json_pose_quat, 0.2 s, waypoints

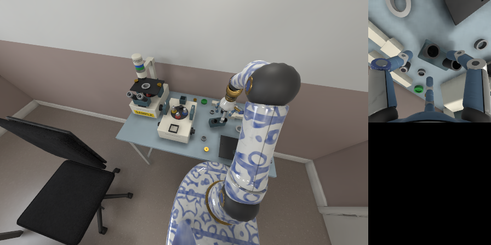R 522 12 100, 0 0 -100, -32 95 0, 78, tips 0 -47 147, 40 24 146, -40 23 147. Base. Camera 10 164 715, 55 11 -83, 19 -98 0
{"arm": {"position": [0.522, 0.012, 0.100], "rotation": [0.001, -0.165, 0.986, 0.002], "gripper": 0.078, "thumb": [0.000, -0.047, 0.147], "index": [0.040, 0.024, 0.146], "middle": [-0.040, 0.023, 0.147]}, "base": [0.000, 0.000, 0.000]}

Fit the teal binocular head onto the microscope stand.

{"arm": {"position": [0.521, 0.012, 0.096], "index": [0.041, 0.024, 0.146], "middle": [-0.041, 0.023, 0.147]}}
